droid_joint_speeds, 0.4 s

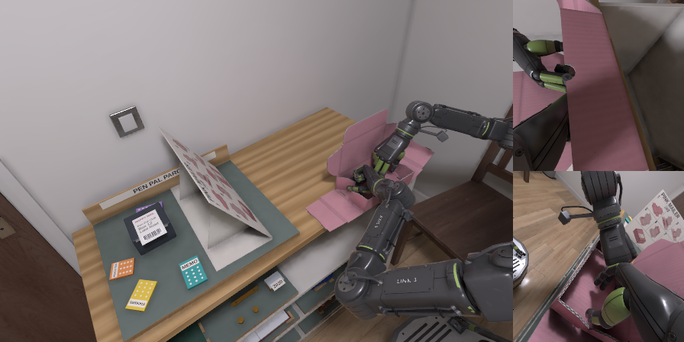R joints 61 26 -55 83 84 -77 -48, 512 -47 42, 8 0 -100, -5 100 0, 45, tips 15 16 125, 24 78 125, 6 75 125, -10 40 66, -21 39 59. L joints 42 30 -63 112 -4 -65 -1, 548 82 28, 72 39 -58, -52 85 -8, 0, tips 17 -41 125, 24 -54 125, 7 -53 125, -10 -43 56, -22 -41 51. Torso joints 385. Base. Camera 29 669 785, 68 -32 -66, -51 -85 -12

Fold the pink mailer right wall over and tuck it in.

[-0.20, 0.63, 0.49, 0.70, 0.16, 0.24, 0.34, 0.80, 0.001, 0.024, -0.003, -0.001, -0.017, 0.000, 0.000, -0.013, -0.001, -0.002, 0.000, 0.000, -0.001, 0.000, -0.003, 0.00, -0.01, 0.00, 0.00, 0.00, -0.01, 0.00, 1.00, 0.000, 0.000, 0.000, 0.000, 0.000, 0.000, 0.000, 0.000, 0.000, 0.000, 0.000, 0.000, 0.000, 0.000, 0.000, 0.000, 0.000, 0.000, 0.000]
